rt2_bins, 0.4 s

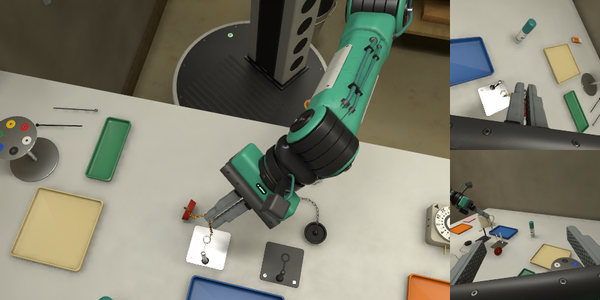R 574 -11 1089, 36 93 -7, 93 -36 5, 110. L 542 456 979, 70 -25 -67, 2 -93 37, 4. Camera 654 618 1652, -27 -32 -91, -74 67 -2

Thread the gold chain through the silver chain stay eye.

0 128 128 128 128 128 128 0 128 128 128 128 128 128 240
